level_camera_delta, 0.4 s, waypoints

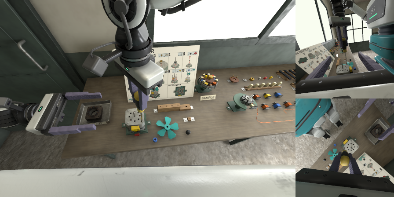R -27 296 199, -1 100 0, -65 0 76, 29. L -182 315 182, 99 6 11, 11 0 -99, 113. Base. Head -1 54. Camera 1353, 0 81 59, 100 0 0

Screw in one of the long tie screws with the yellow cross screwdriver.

R501496501500453500472 L500500500 B500500500
